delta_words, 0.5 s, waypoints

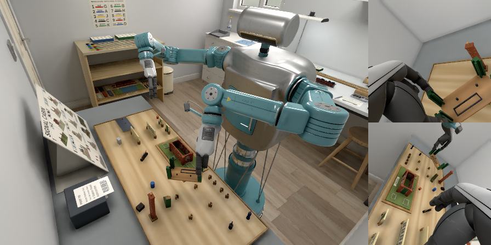R -132 447 864, 0 100 0, 23 0 -97, 96, tips 15 -12 123, 21 106 124, 4 106 125. L 74 489 441, 0 100 -1, 16 1 99, 30, tips 16 -16 124, 18 -78 126, 6 -45 63. Base. Camera 680, 2 59 81, 100 -4 0

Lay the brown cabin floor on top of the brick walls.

R right 1 up 1 tipaway 0 L left 22 up 14 away 124 cw 33 close 15t506457484i503542484m500500500
